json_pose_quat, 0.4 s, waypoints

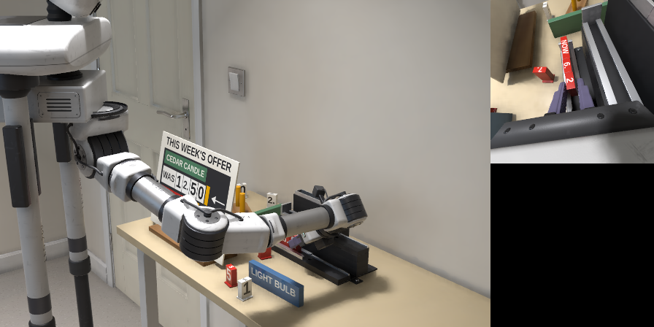R 701 80 46, -48 61 -63, 78 63 0, 21. Base. Camera 617 -1460 753, -3 95 -31, 100 3 0
{"arm": {"position": [0.701, 0.080, 0.046], "rotation": [0.388, -0.390, -0.814, -0.189], "gripper": 0.021}, "base": [0.000, 0.000, 0.000]}

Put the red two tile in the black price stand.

{"arm": {"position": [0.698, 0.076, 0.090], "rotation": [0.388, -0.390, -0.814, -0.188], "gripper": 0.042}}
